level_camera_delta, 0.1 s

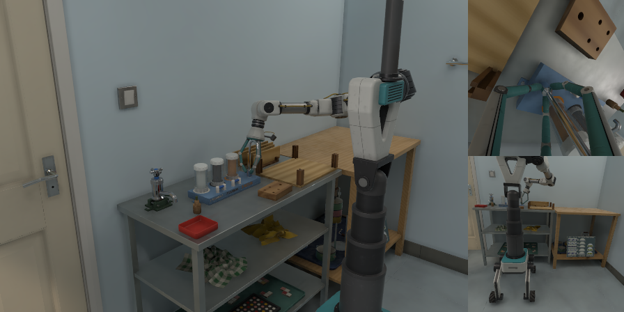R 63 635 1766, -19 94 -30, -60 -35 -72, 19, tips 0 -17 198, 14 8 199, -13 8 199. Base. Camera 1506, 0 30 95, 100 1 0

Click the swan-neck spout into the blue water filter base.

R500499500500479500485t500512496i485491494m516491493
